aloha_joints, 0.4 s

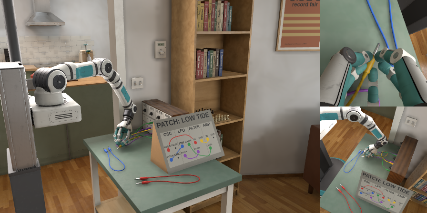R joints -30 80 66 -8 77 -77, 464 198 49, -51 -46 -73, -44 87 -23, 19, tips 0 -16 146, 15 -5 146, 9 13 147, -13 16 148, -19 -7 148. Torso joints 795. Base. Camera -113 -1311 735, 48 83 -27, 86 -50 -1
[-0.530, 1.394, 1.148, -0.139, 1.341, -1.343, 0.12, 0.000, -0.016, 0.146, 0.015, -0.005, 0.146, 0.009, 0.013, 0.147, -0.013, 0.016, 0.148, -0.019, -0.007, 0.148, 0.795, 0.000, 0.000, 0.000]

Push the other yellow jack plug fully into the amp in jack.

[-0.579, 1.300, 1.339, -0.349, 1.217, -1.433, 0.09, 0.000, -0.016, 0.146, 0.015, -0.005, 0.146, 0.009, 0.013, 0.146, -0.012, -0.007, 0.137, -0.005, 0.013, 0.137, 0.795, 0.000, 0.000, 0.000]
